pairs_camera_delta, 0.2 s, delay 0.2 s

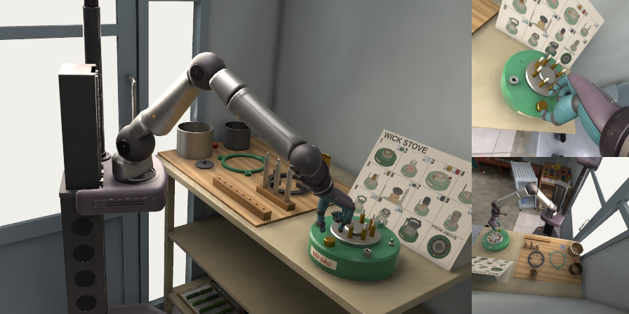R 255 185 1350, -7 92 38, 94 -7 33, 23, tips 15 21 124, 15 73 126, 7 43 74, -9 40 66, -21 39 59. Base. Camera 776, 6 -93 -37

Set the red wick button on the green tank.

position x=-27 y=-81 z=+44 rotation rx=+0.6 ry=-13.0 rz=-5.3 grip=-1 thumb thumb_x=+0 thumb_y=-1 thumb_z=+0 index index_x=+0 index_y=+0 index_z=+0 middle middle_x=+0 middle_y=+0 middle_z=+0 ring ring_x=+0 ring_y=+0 ring_z=+0 little little_x=+0 little_y=+0 little_z=+0 | base forward=+0 left=+0 turn_left=+0.0
